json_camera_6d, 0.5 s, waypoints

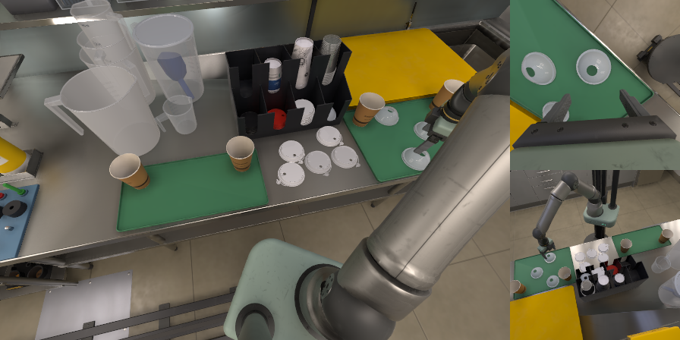R 554 -102 706, 4 42 90, -54 77 -34, 92. Base. Head 20 60. Camera 672, 0 -50 -87
{"arm": {"position": [0.554, -0.102, 0.706], "rotation": [0.839, 0.477, -0.263, -0.543, 0.770, -0.335], "gripper": 0.092}, "base": [0.000, 0.000, 0.000], "head": [0.355, 1.052]}

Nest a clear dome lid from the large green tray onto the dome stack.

{"arm": {"position": [0.589, -0.074, 0.729], "rotation": [0.787, 0.537, -0.305, -0.615, 0.723, -0.314], "gripper": 0.092}, "base": [0.000, 0.000, 0.000], "head": [0.356, 1.052]}
